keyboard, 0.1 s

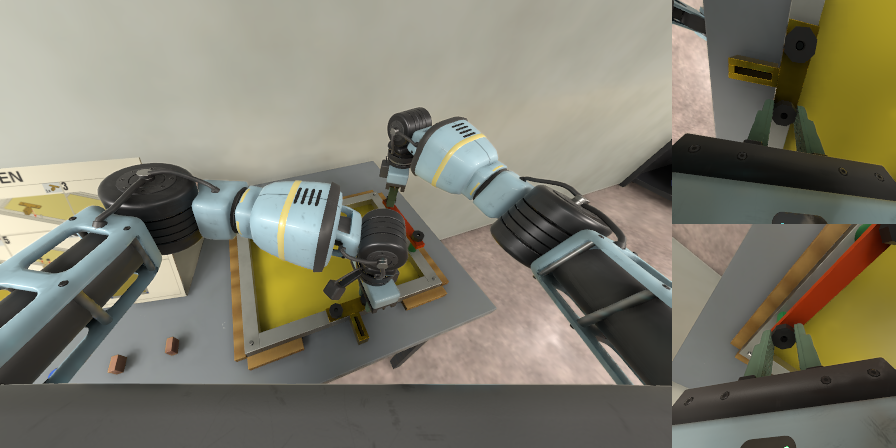R 159 431 485, 0 100 0, -26 0 -96, 27. L 68 471 205, 0 100 0, -31 0 95, 27. Base. Head 0 48. Camera 519, 0 74 67, 100 0 0

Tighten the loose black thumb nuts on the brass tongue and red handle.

R> r1 e4 x6 L> x6
